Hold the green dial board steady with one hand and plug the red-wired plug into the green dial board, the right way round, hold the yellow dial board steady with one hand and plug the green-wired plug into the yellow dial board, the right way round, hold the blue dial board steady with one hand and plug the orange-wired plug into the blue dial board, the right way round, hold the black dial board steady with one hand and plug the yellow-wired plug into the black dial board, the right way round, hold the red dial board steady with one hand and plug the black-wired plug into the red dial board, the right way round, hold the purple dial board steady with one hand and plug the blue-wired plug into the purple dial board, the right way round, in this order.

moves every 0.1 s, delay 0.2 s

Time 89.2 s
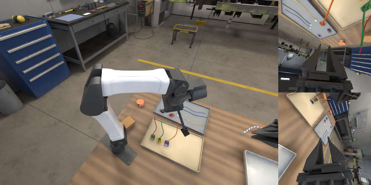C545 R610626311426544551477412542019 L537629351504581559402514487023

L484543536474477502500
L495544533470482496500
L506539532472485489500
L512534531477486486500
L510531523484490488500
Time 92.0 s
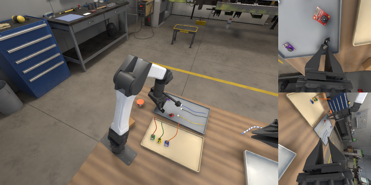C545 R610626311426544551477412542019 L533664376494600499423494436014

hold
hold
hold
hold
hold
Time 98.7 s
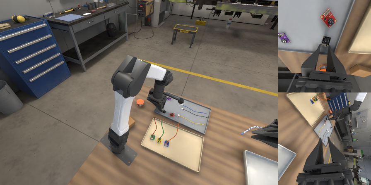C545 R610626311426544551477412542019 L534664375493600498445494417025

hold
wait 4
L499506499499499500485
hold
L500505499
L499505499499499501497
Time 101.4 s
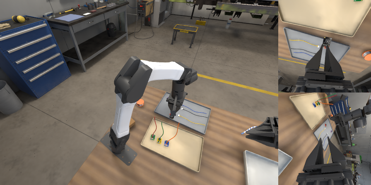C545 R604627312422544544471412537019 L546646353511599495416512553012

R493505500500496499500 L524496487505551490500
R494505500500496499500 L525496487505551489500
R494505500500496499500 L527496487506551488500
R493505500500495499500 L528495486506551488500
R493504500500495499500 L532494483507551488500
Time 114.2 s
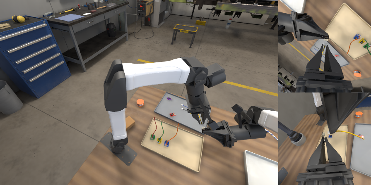C545 R561625315408539505507502600007 L563621324534594495406534505011

R499494503500501502500
R499495503501501502500 L504495498
R498495503 L505495498500501497500
hold
hold
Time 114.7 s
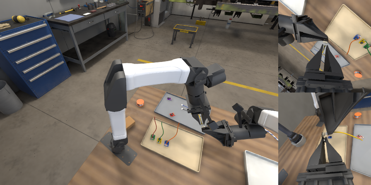C545 R561624316408538507509503600007 L563620324534594494406535506011

hold
hold
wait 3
R499497503 L500497497499502499500
R499498503 L498499496499502500500
L498499496499502501500
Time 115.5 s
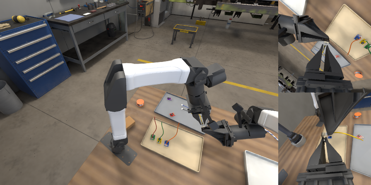C545 R561625316408538507509503600007 L563620324535593494407535506011

L498499496
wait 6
R502496509502503503500 L493496479494504501500
R504494515503505504500 L487493463488507502500
R505491519504506505500 L482490448483510504500
R508489523505507506500 L476486433478513505500
R510486527506508508500 L471483420473516506500
R513484530507509509500 L467480411469519507500
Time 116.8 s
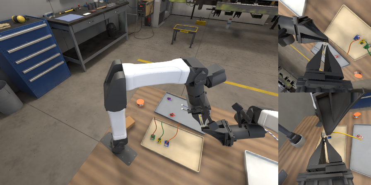C545 R562625318408538509510503599007 L562620323534594493406534506011

R515483532508509509500 L465477405466520507500
R516482534508510510500 L462475402463521508500
L462475402
L463475403461522508500
hold
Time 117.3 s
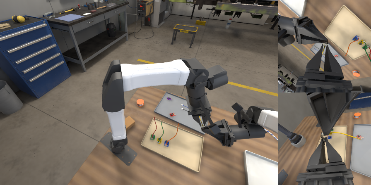C545 R562625318408538509511503599007 L561620321533594496406533506011

hold
R512485526507507508500 L476481425471517504500
R507489517505505505500 L487486448481513501500
R503492510503503504500 L494491469490508499500
R499494504502501502500 L498494489498503499500
R496496498500500501500 L502496508504498498500
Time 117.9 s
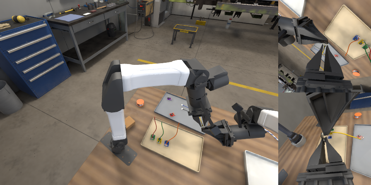C545 R562625317408538508509503600007 L562620321534594498406534506011

R494498493500498500500 L505496522509495497500
R496498493500498500500 L505495523509495497500
R496498493 L505495521
L504495521509496497500
hold
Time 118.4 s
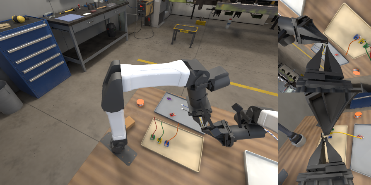C545 R561625316408538506508504600007 L563620323535594502406534506011

hold
R498498498501500500512 L502495508504499498500
R500498502501501501500 L499495498500501499500
R501497502502501501500 L499495496499502499500
R502496500 L499496498
R512496498503499500500 L495501500503499499500
R527495497508499498500 L489508499507498502500
R546494499524499494500 L480522493515498508500
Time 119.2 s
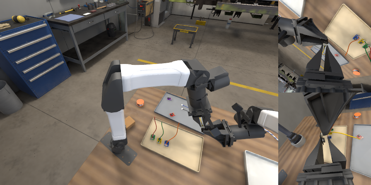C545 R562624316408537507509502600019 L563620322534594500406534506011

R559494499541499490500 L474533487522498513500
R565498499549499485500 L471539487527499515500
R566502497551498481500 L470539492531501514500
R567503494550497477500 L468537500534504513500
R566503493547498475500 L465536506535506512500
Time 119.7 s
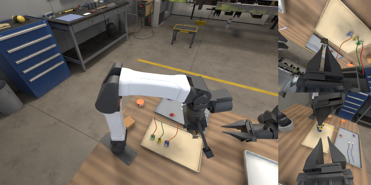C545 R586622315413541528503448585019 L553633318521593532402517513011

R553504493535499478500 L471538512529507510500
R535503494522499484500 L481541515519506507500
R520499496512499490500 L489537515510503504500
R509497499 L494529514505500502500
R503497500503500497500 L497517509
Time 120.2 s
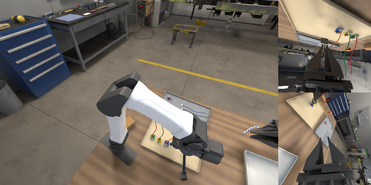C545 R610625311425544550478413544019 L542651322515572567403497526011

hold
L498504504501500501500
hold
L499503503
hold
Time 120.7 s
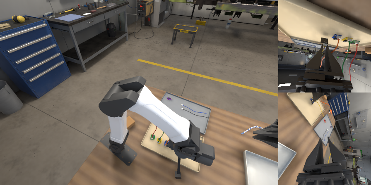C545 R611625311426544551476412541019 L541656324515571569403495525011

hold
hold
hold
hold
hold
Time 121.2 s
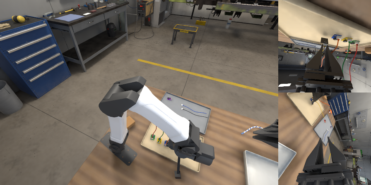C545 R611625311426544551476412541019 L541656324514571569403495525011

L500505500501500499509
L500507498
L499508498501499499500
L499509496501500499509
L497509495501500500500
L495509494501500502500
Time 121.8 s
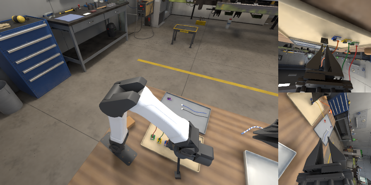C545 R611625311426544551476412541019 L541657323515571569403497524011

L495510493
L495511493
L497511493500500501500
L498511494499500500500
L498509496
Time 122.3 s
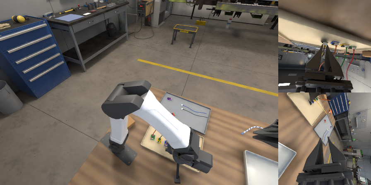C545 R611625311426544551476412541019 L540660320515571569403496525011

L499508497499500500510
L498508497499500501507
hold
L499506497
hold
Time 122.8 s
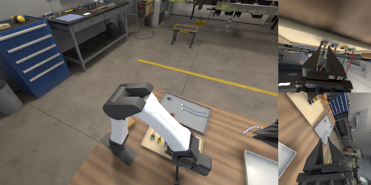C545 R611625311426544551476412541019 L540662319515571569403496525018

hold
hold
L501488492498500499500
L504471487498500498500
L513454481494499495500
L523448478488498492505
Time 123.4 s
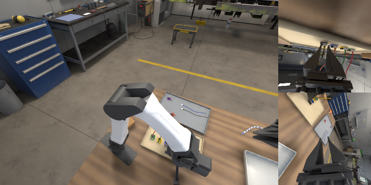C545 R611625311426544551476412541019 L539661319514571569403495525018

L538452478482500491500
L548462483478504493500
L548472502480511501500
L540482519485519509500
L525496534490526516500
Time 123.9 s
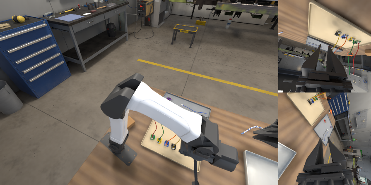C545 R611625311426544551476412541019 L555640310522584549404510526023

L512505543491529518500
L506512553491529517500
L504514560490528515500
L499517563490526512500
L492519563489525511500
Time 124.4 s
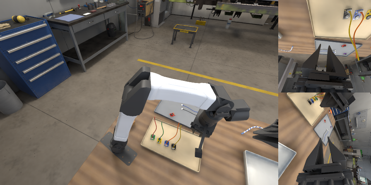C545 R611625311426544551476412541019 L562640329512596526424492565023

L485522561488523509500
L482524557488521507500
L484525549489517504500
L489526539491513501500
L493527526493509499500
